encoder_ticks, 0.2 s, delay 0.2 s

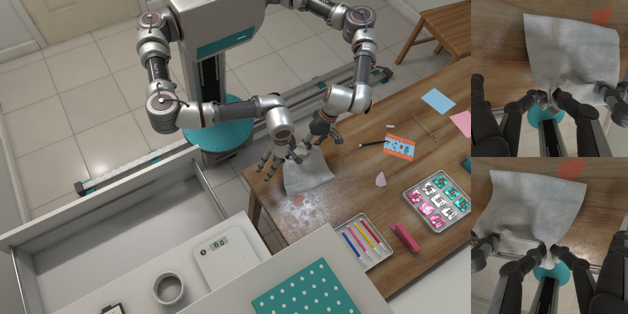R joints 92 23 -91 93 92 -78 152, 642 -54 832, 5 19 -98, 14 -97 -18, 1, tips 0 -12 145, 23 100 132, 0 6 148, -23 99 132. L joints 95 22 -99 67 -77 75 -52, 647 67 830, 4 -20 -98, -11 -98 19, 2, tips 0 12 146, 23 -100 131, 0 -8 145, -23 -100 131. Torso joints 537. Base. Camera 1044 -497 1857, -42 25 -87, 50 86 1
3091,2305,1011,3102,3099,1159,3779,1,0,-12,145,23,100,132,0,6,148,-23,99,132,3126,2295,917,2815,1177,2899,1457,2,0,12,146,23,-100,131,0,-8,145,-23,-100,131,537,0,0,2048

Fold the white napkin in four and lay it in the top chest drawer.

3122,2303,1007,3086,3125,1158,3765,0,0,-8,144,23,102,129,0,-3,144,-23,99,132,3146,2285,923,2797,1181,2914,1450,0,0,8,144,23,-100,131,0,-1,142,-23,-99,131,531,0,0,2048
